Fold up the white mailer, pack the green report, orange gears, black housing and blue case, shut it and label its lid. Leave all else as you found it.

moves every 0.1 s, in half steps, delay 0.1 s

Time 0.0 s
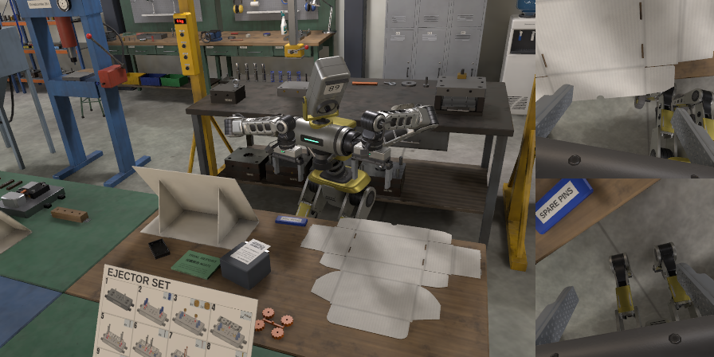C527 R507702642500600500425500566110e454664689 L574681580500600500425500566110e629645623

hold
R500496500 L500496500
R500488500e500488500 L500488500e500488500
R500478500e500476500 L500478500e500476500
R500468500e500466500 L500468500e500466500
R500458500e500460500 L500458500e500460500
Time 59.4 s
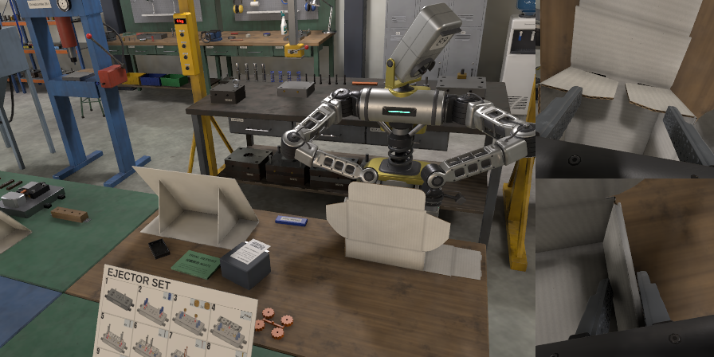C527 R555726565465584460410480538028e512658616 L612715544499600499462499408091e681639551

R487516504507500513496
hold
R493514501505502503496
R493514501505502503496
R493514501505502503505
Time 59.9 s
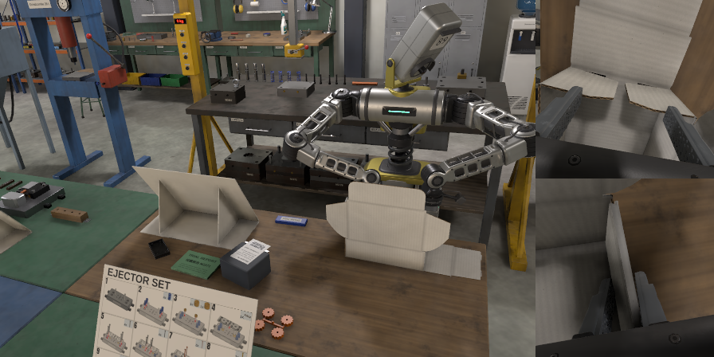C527 R554726565461583461411476538024e513658615 L612715544499600499462499408091e681639551

hold
R496512500505500503505
hold
R496512500
R496514500
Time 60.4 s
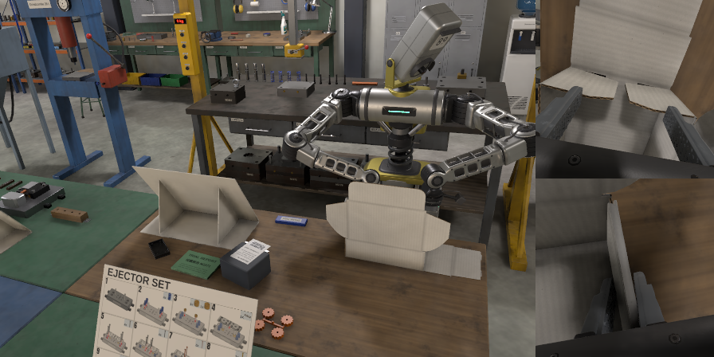C527 R554727565461583461410476538022e513658615 L612715544499600499462499408091e681639551

R496522500
R496530500
R496538500505502503507
R497542501
R497544501507500504507
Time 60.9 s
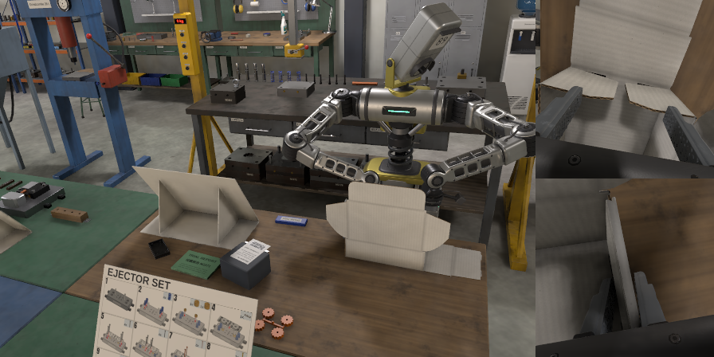C527 R553728565462584461411477538023e513659616 L612715544499600499462499408091e681639551

R497546501
R498544499503500504507
hold
R498538499500500504507
hold
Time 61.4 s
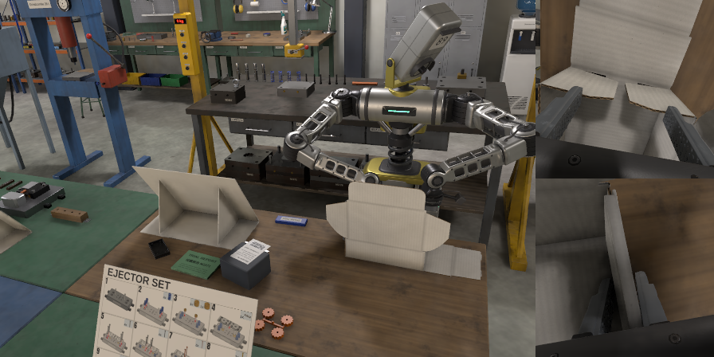C527 R554730566461584463411476538026e514659615 L612715544499600499462499408091e681639551

hold
hold
hold
hold
hold
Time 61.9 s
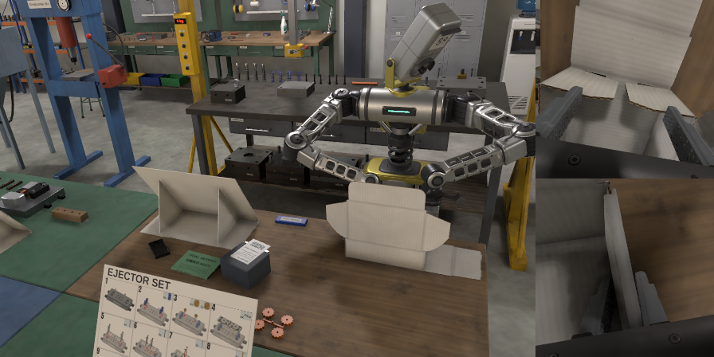C527 R554730566461585463411476538026e514659615 L612715544499600499462499408091e681639551

hold
hold
R497530496500500504492 L509522509
R497524496500500504506 L513506509501502498500
R497518496 L529484514501512498500
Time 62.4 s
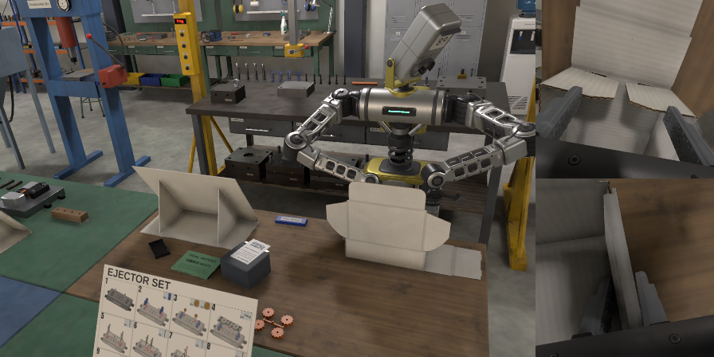C527 R554730566463585463410477538024e513659615 L613714545500600499461499408093e682639551

R496514498 L540466513500522500497
R496512498 L548472502500536500500
L552490486502546501480
L554502478503550499500
L552508477501552498475
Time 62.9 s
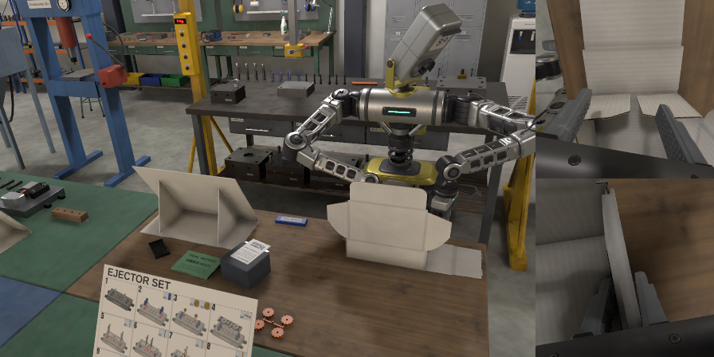C527 R554730566462585463410476537025e513659615 L626709544500600500432500427072e695636555

L548514475500552500500
L546520471500550500475e530502515
L543524468500550500500e525502512
L539526466500552500479e517506511
L539530466501552498500
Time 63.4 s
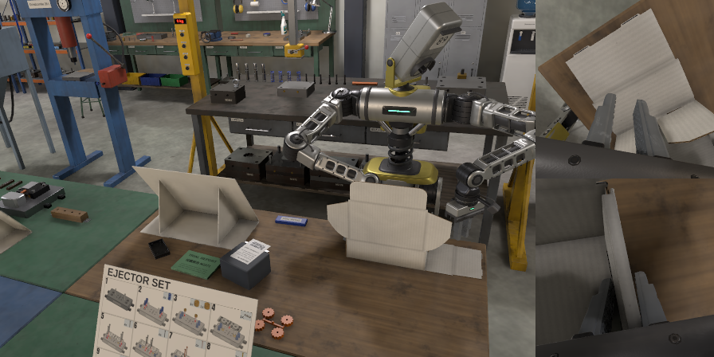C527 R554730566462585463410476537025e514659615 L637713537500600500407500463007e702637559

L538528465500552500500
L537528467500552500500
L537530467500550500500
L537528467500550500500
L536526469500548500500
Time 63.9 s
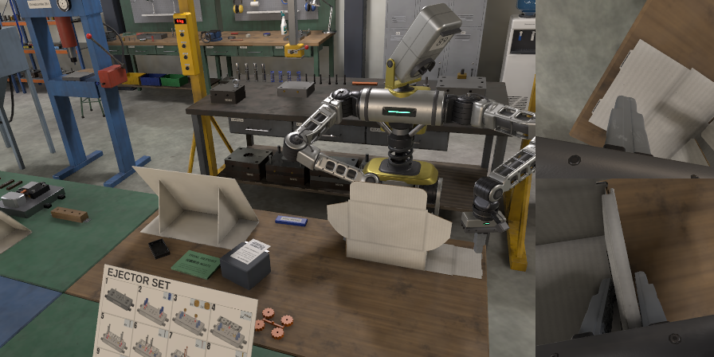C527 R554730566462585463410476537025e513659615 L648721528500600500401500511000e706640561

L529524472498540499500
L524520479498532499500
L513512487500520500500
hold
hold
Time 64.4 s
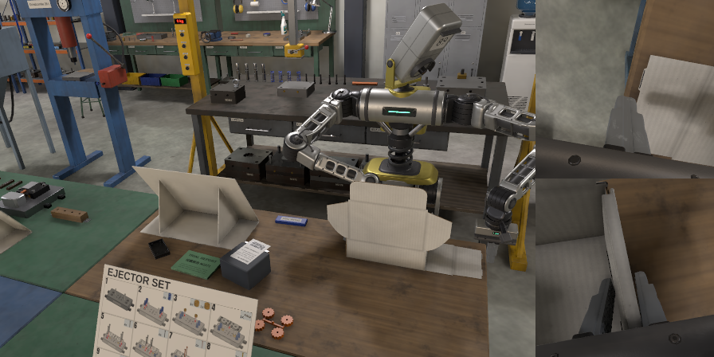C527 R554730566462585463410476537025e513659615 L654725523500600500408500539000e707642562

hold
hold
L501522503
L502540505500498500500
L500542504
L496534503e487504491
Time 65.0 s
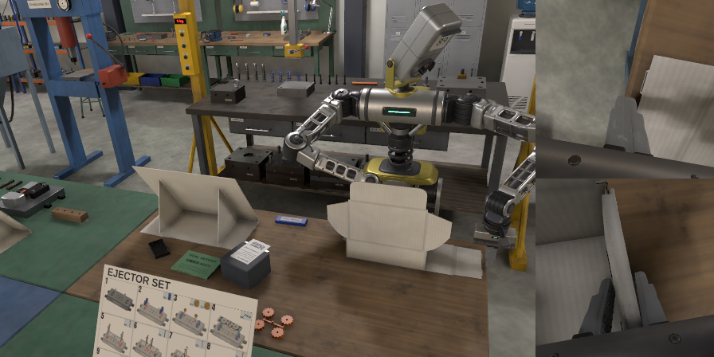C527 R554730566462585463410476537025e513659615 L654730524500600500408500539000e707643562

L489520504e487500491
L484506505
L484502505
L489498504
L487484504502500505500
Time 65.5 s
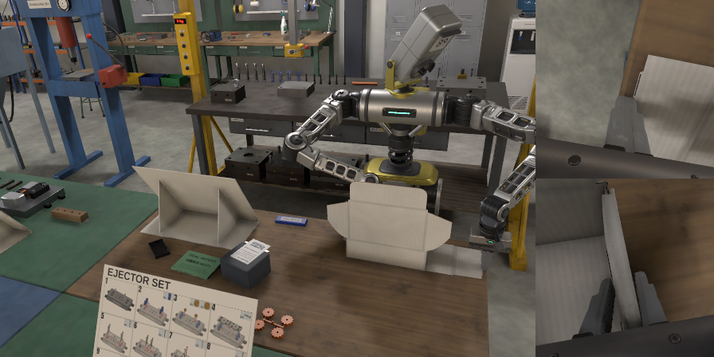C527 R554730566462585463410476537025e513659615 L652734525501600500408501538000e704644560

L484466505504502509500
L478458509510502521500
L472460511513500531500
L466466514515500537500
L460472518515502537500
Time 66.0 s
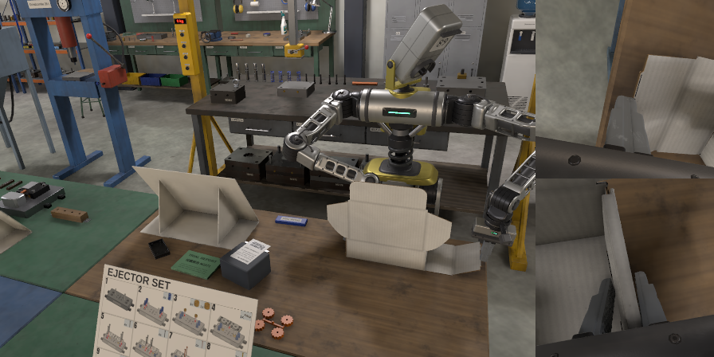C527 R554730566462585463410476537025e513659615 L649724526482598507409481537000e710642564

L449480522514502534500
L440490526513502527500
L444496523511500523500
L453506519509500522500
L475522510
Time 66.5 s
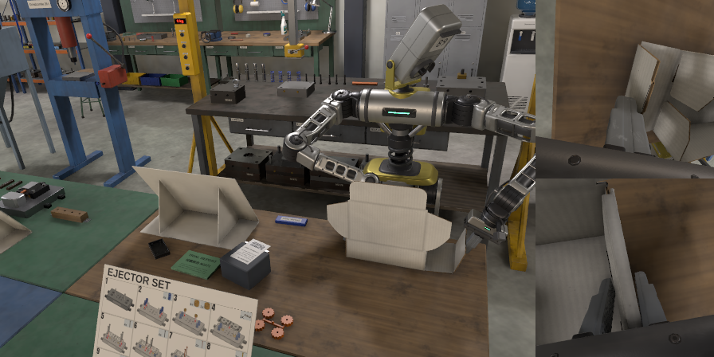C527 R554730566462585463410476537025e513659615 L635721532458589517418455534000e711645564

L496538500
L504544497502500501500
L503540499502500501510e489510495
L495504502497498501507
L486466506495498502505
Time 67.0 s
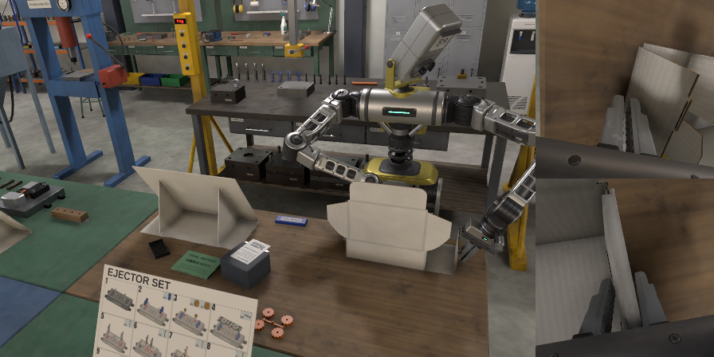C527 R554730566462585463410476537025e513659615 L635728532456588517418453534003e709648564

L475450510495498502500
L469450513496498503512
L463454515495498502500
L458458517493496501517
L453464519494496499500
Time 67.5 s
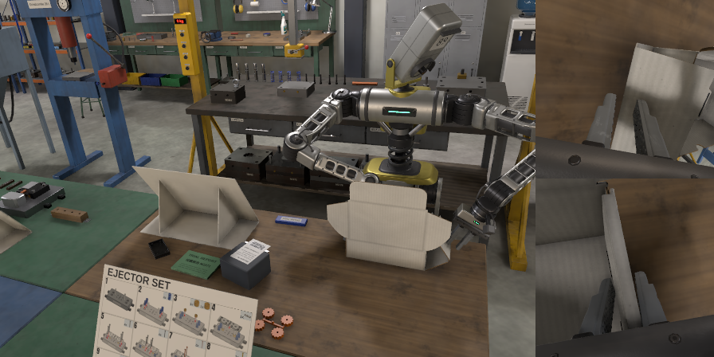C527 R554730566462585463410476537025e513659615 L627715535455588510418454534038e710643564

L452470521492496498517
L449478522492498498500e476480481
Re509510496 L447490521490496497505e468484479
L451510518484494496500
L458526517478492496495
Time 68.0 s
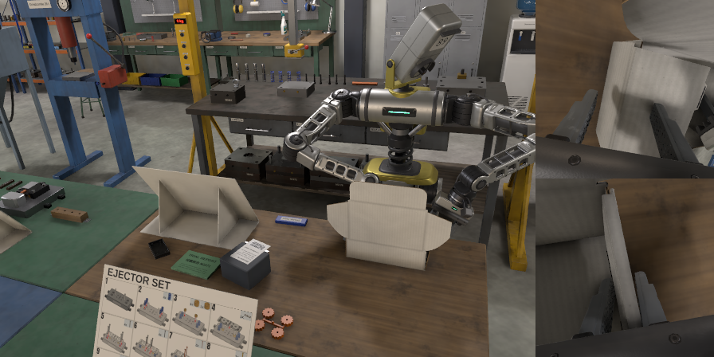C527 R554730566462585463410476537025e513659615 L614710541456590501416459535060e705640560

L470536514473492491500
L480536508473494487493
L490534502474494485500
L499532497474494480491
L504532497475496479500
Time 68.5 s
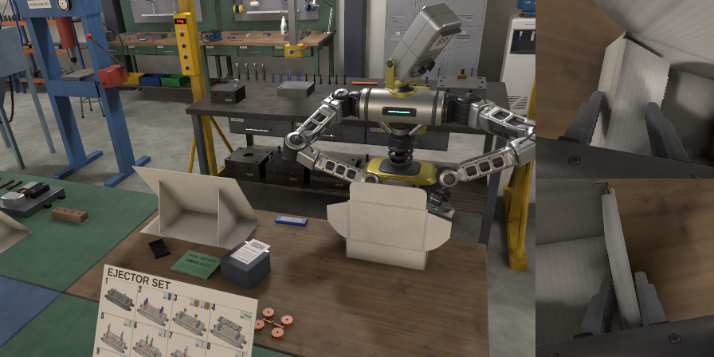C527 R554730566462585463410476537025e513659615 L609718543470591473409481537040e692642554

L503534499477500479493
L509530496477500479500
L509526496478500478495
L515524492479500474500
L518524491481500475500
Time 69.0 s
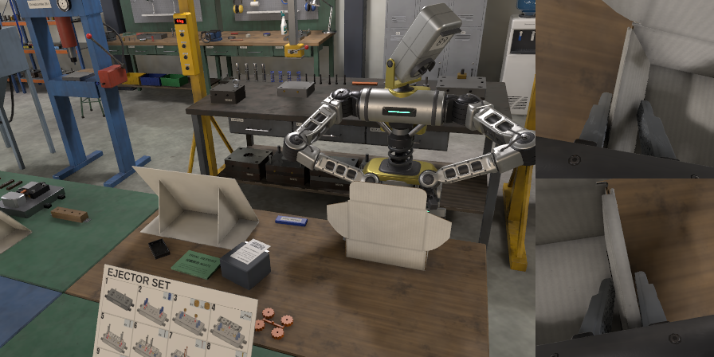C527 R554730566462585463410476538025e513659615 L610724542488587452408509538030e680646551

L515522492488500483500
hold
hold
hold
hold
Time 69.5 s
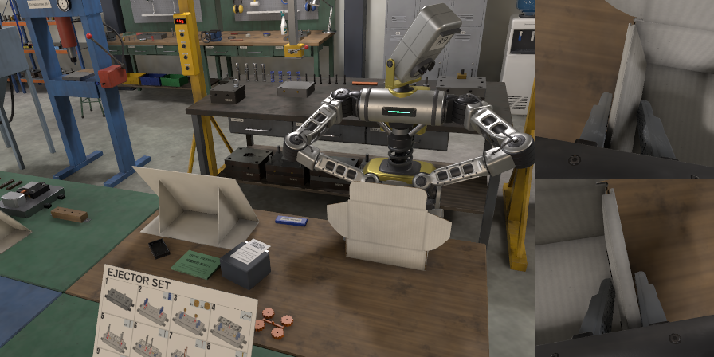C527 R554730566462585463410476538025e513659615 L611725542493585447409517538029e676647550

hold
hold
hold
hold
hold
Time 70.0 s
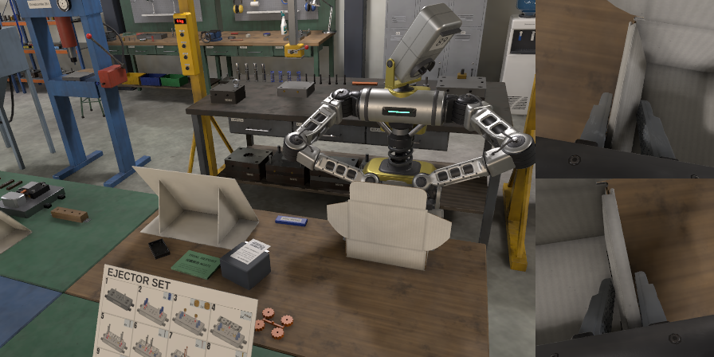C527 R554730566462585463410476538025e513659615 L612726542494585447409517538029e676647550

hold
L512512495499498488496
L517516493496498482500
L514516494496500485496
L509514496498500490505
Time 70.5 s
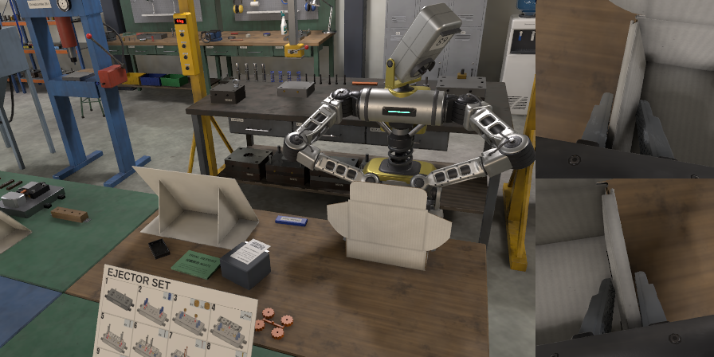C527 R554730566462585463410476538025e514659615 L613726541499583445410524537027e674647550

hold
L506512496500498496505
hold
L506512496500498496505
hold
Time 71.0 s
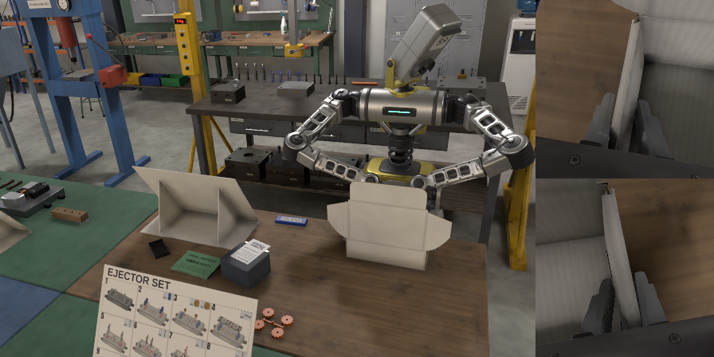C527 R554730566462585463410476538025e513659615 L613727541499583445410524538023e674647550

L505512498501498494505
hold
L504512497500498496507
L504520497
L504528497
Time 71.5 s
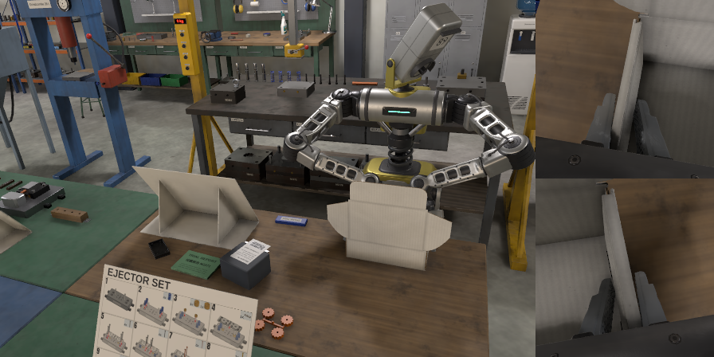C527 R554730566462585463410476538025e513659615 L613727541499583445410524537023e674648550

L503534499
L503538499503500495507
L503542499
L503544499500500496507
L503544499
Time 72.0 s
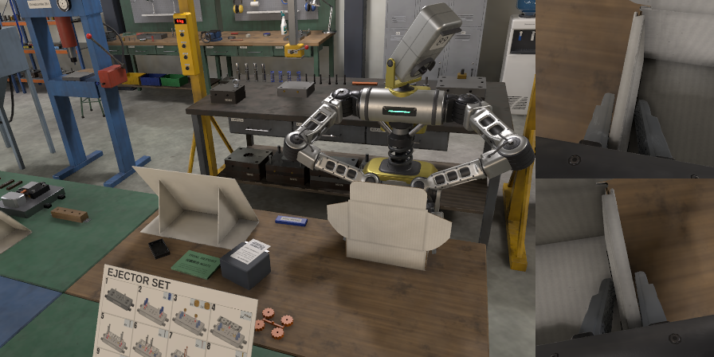C527 R554730566462585463410476538025e514659615 L614729541500584446410524537025e673649550

L502540496497500496507
hold
hold
hold
hold
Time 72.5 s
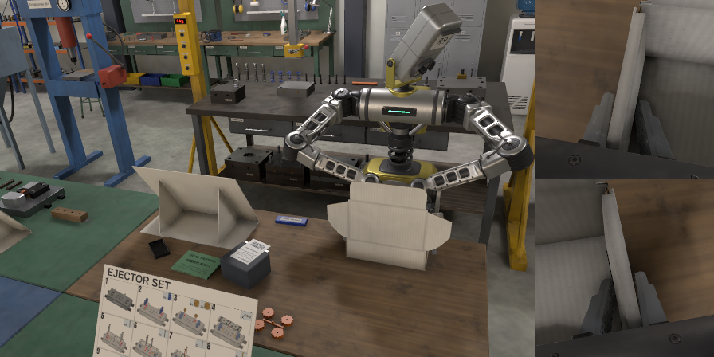C527 R554730566462585463410476538025e513659615 L614730541501584446411525537026e673649550

hold
R496502500499500506516 L502524496496500498514
R497486501 L501508498
R503452508 L503468508
R512422517 L504426520
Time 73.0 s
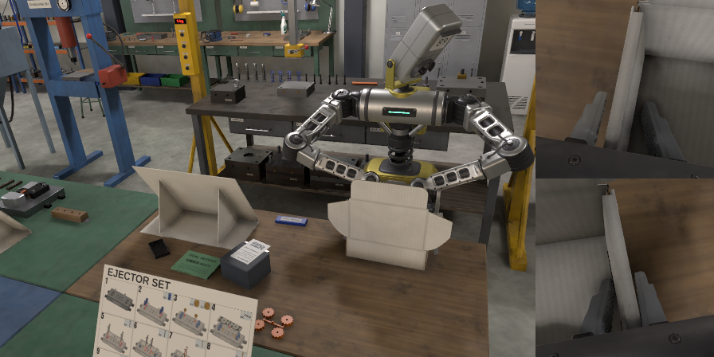C527 R554725566461585463411475537022e513657615 L614727542501585447411525538040e673647550

R518412522 L505400525
R513414522499504502520 L513404527500500500500
R480420526496516498500 L545426527516498499500
R445426533494528495515 L580448529533496501500
R430428537493532492500e451452554 L596466532539494502500
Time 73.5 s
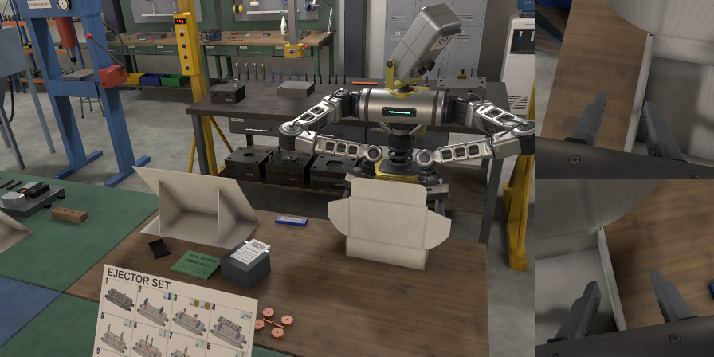C527 R551702574458584465415478548071e507646618 L623705550501590456410520539040e688635553

R428428536495534493515e452442556 L601478535542496501500
R428428536495534493500e460436563 L602488533542496501500
R428428536493534492516e463436571 L598496531541496503500
R428426533493536492500 L588500530537496503500
R425428525493536492509 L573500528530496502500
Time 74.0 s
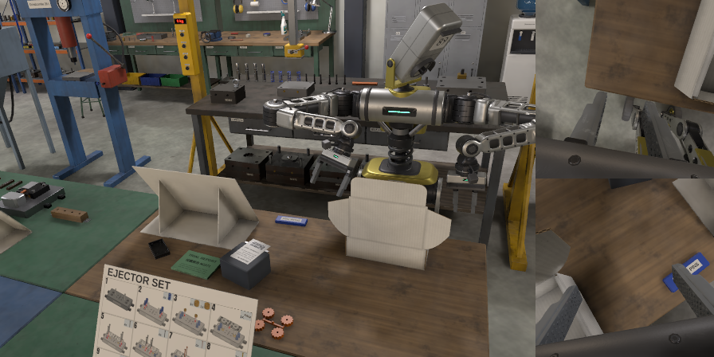C527 R532681583455585473434488574102e496631637 L649702559500600491408503540040e720635573

R424436496495534493500 L542500514518498500500
R428446466495534493500 L513502504507500499500
R440466437495532493500
R458484419494530495500
R473496420494526495500
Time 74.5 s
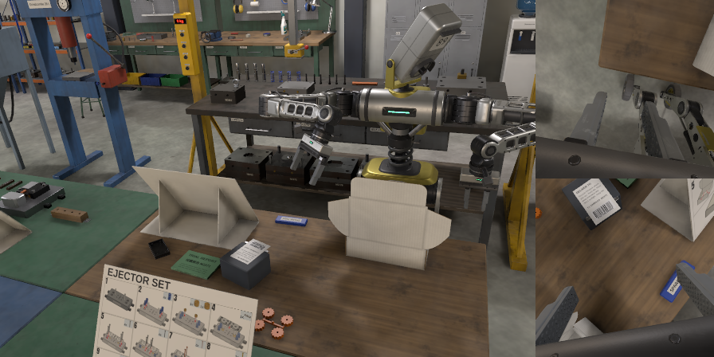C527 R515669575454587482457496590110e494628642 L655701561500600500408500540040e725637578

R480500432493522496500
R488502461
hold
R501502498500500500500
hold
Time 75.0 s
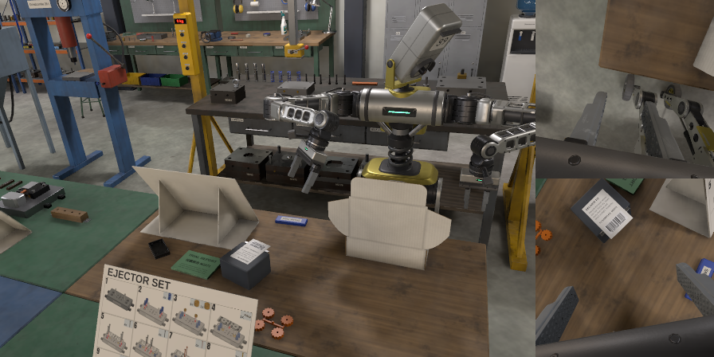C527 R512669563454588485469500595110e498628632 L655701561500600500408500539040e724637578

hold
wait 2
R502500501 L502500501
R503500504 L502498501
hold
hold
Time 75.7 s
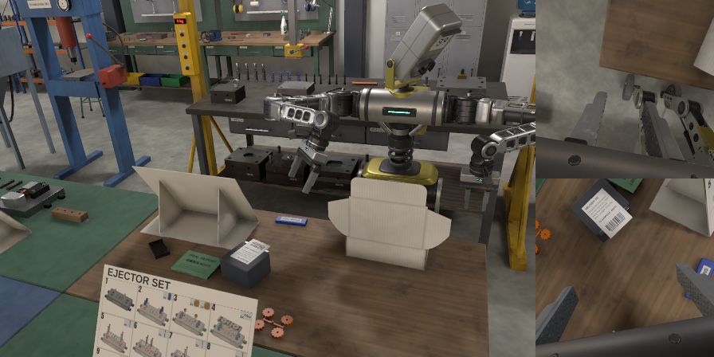C527 R512669564454588485469500595110e498628632 L655701561500600500408500539040e725637578

hold
L500482500
L500466500
L499474502
hold
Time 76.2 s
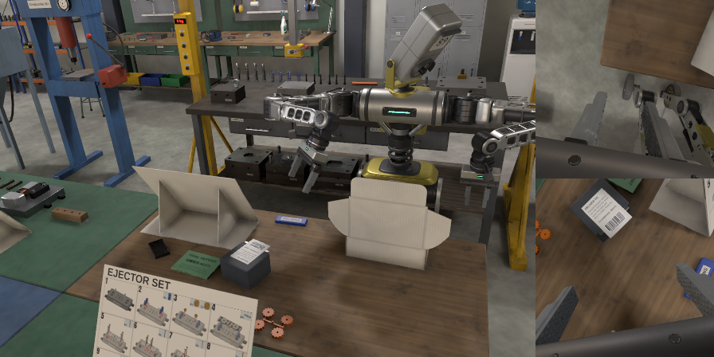C527 R512669564454588485469500595110e498628632 L655697561500600499408500539040e725636579

L500500500
hold
hold
B498500494
B495500482
B492500469
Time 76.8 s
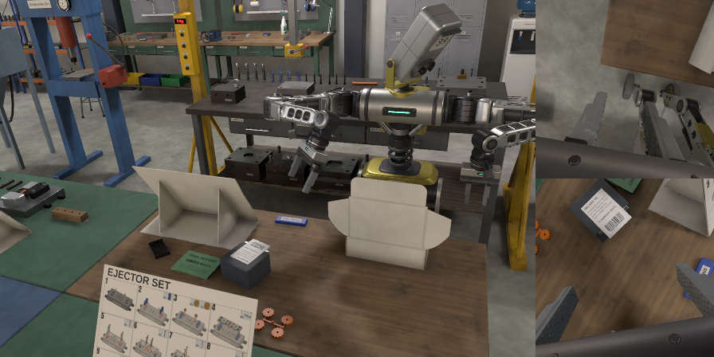C527 R511669565454588486470500595110e498628636 L654696561500600500409500541040e723636577

R496500503 B489501458
B486501448
L500500500 B483501440
R501500503 B481501433
L497500501 B480501428
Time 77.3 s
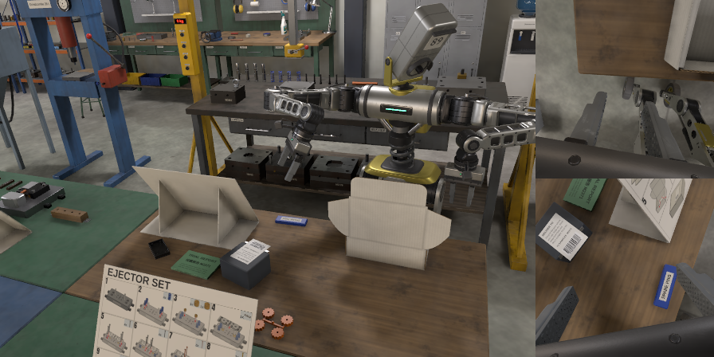C527 R499669594452588495489500599110e500628669 L639696563500600500418500557040e709636564

B480501425
R500500500 B480501425
B480502427
B481502431
B483501437
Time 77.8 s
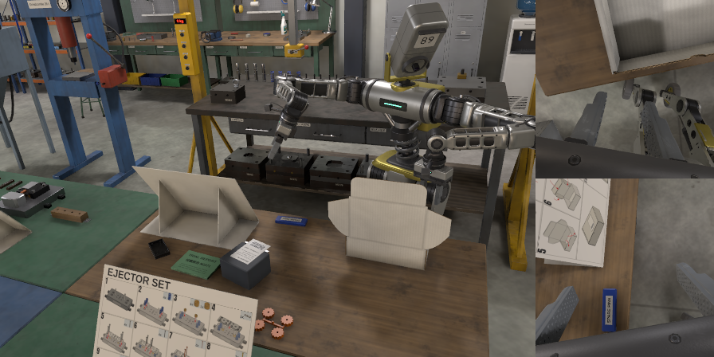C527 R492669636453588507515500599110e511628704 L619696570500600500435500576040e689636554

L501500498 B485500445
B488500455
R501500498 B491501465
R500500496 B494501477
L501502498 B497500490
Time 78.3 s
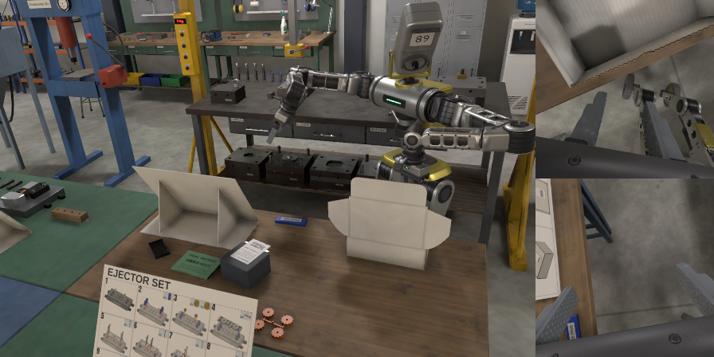C527 R495669670455588516534500594110e527628732 L605696579500600500452500588040e670636549

R499500497 L503500499 B502499494
B509500488
B517500477
R497502501 L496502500 B524499466
B530498457
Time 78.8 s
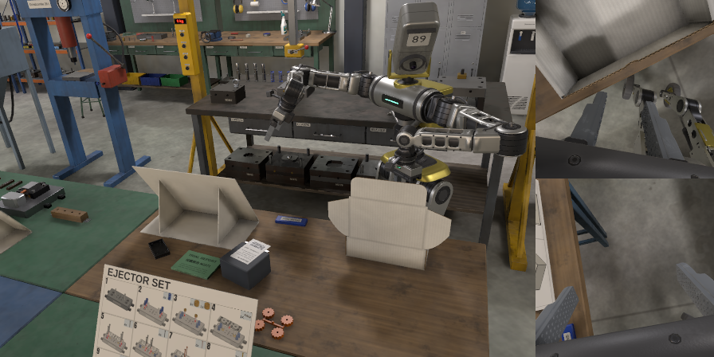C527 R490669675456588519540500592110e525628737 L596696578499600500457500591040e656636544

L497500501 B536498448
B541498440
R497502501 B546498434
L497500501 B549497429
B552496425
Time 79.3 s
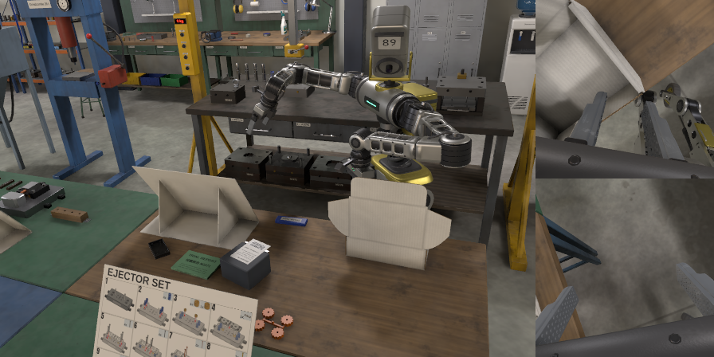C527 R475669696461588527557500582110e522628749 L560696581500600500476500597040e616636536

B553496423
B554496422
R502500501 B554496423
B553496425
B550497428
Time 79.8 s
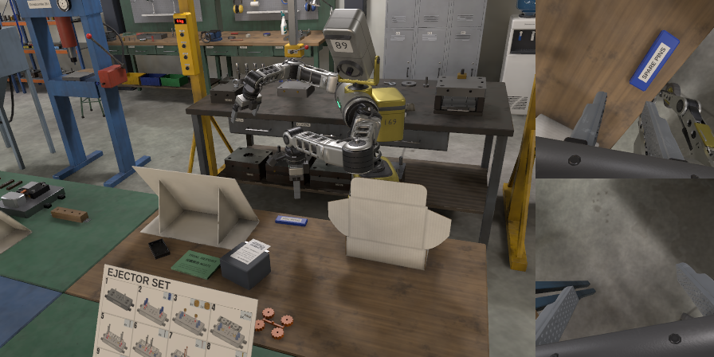C527 R460669733470588538578500562110e520628770 L507696598500600500505500600040e548636538

B546497433
B542497439
B537498446
R500500500 B531499454
R499498497 B525499464
